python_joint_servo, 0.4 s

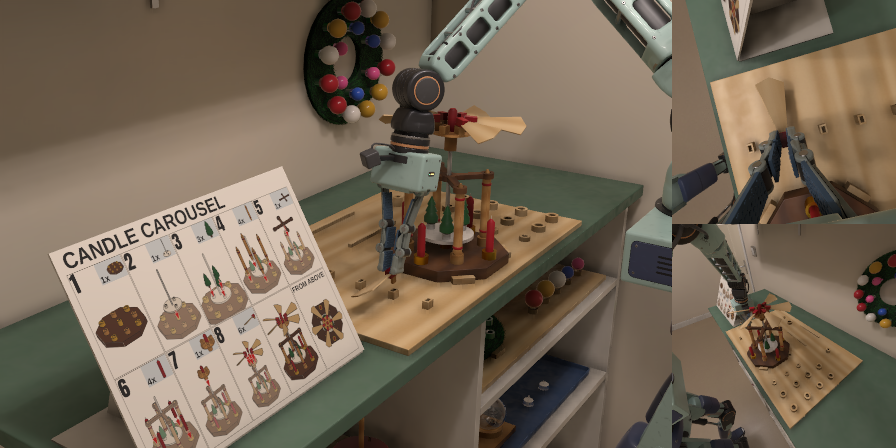R joints 17 45 52 112 -38 36 -35, 448 244 81, 1 23 -97, 100 -1 1, 11. Torso joints 416. Base. Camera -272 1395 649, 55 -76 -35, -81 -59 0
arm.servo_j([0.294, 0.781, 0.905, 1.956, -0.668, 0.633, -0.609])
arm.gripper.move(0.011)
torso.move(0.416)
base.move(0.000, 0.000, 0.000)

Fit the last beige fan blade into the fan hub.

arm.servo_j([0.564, 0.670, 1.148, 1.939, -0.519, 0.826, -0.768])
arm.gripper.move(0.000)
torso.move(0.415)
